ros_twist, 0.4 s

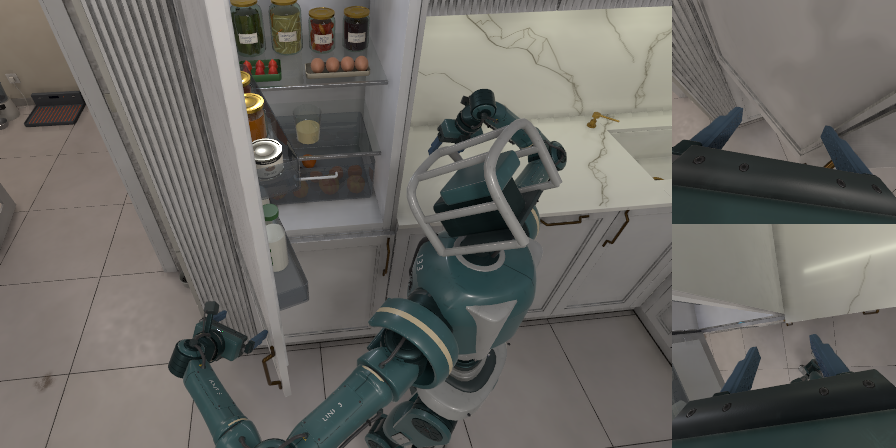R 300 -391 367, 38 -6 -92, -64 -74 -21, 70. L 430 329 202, 19 -77 -61, -98 -22 -3, 110. Camera -93 624 1145, 43 -54 -72, -78 -62 0

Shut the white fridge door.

right_twist: {linear: {x: 0.000, y: 0.000, z: 0.000}, angular: {x: 0.00, y: 0.00, z: 0.00}}
right_gripper: {position: 0.070}
left_twist: {linear: {x: -0.063, y: -0.228, z: 0.002}, angular: {x: -0.08, y: 0.00, z: -0.27}}
left_gripper: {position: 0.110}
